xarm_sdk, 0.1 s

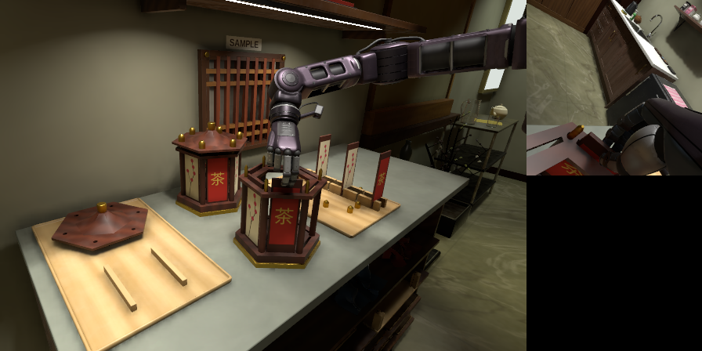R 487 77 204, -1 4 -100, -49 87 4, 0, tips 13 33 104, 20 46 105, 5 47 105, -9 36 47, -18 36 43. Base. Camera 264 618 446, 42 -82 -37, -88 -48 6
arm.set_servo_cartesian([486.8, 76.9, 204.2, 177.9, 0.6, -150.5])
arm.set_gripper_position(5)
arm.move_thumb(12.8, 33.3, 104.4)
arm.move_index(20.2, 46.1, 104.8)
arm.move_middle(5.4, 46.6, 104.9)
arm.move_ring(-8.7, 36.0, 46.9)
arm.move_little(-18.5, 35.6, 42.6)
base.move(0.0, 0.0, 0.0)

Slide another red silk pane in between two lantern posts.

arm.set_servo_cartesian([486.6, 77.7, 199.7, 177.9, 0.6, -150.5])
arm.set_gripper_position(0)
arm.move_thumb(14.6, 46.3, 99.2)
arm.move_index(18.7, 39.7, 102.2)
arm.move_middle(4.9, 41.3, 102.6)
arm.move_ring(-8.9, 36.2, 46.9)
arm.move_little(-18.1, 35.6, 42.5)
base.move(0.1, 0.3, 0.0)
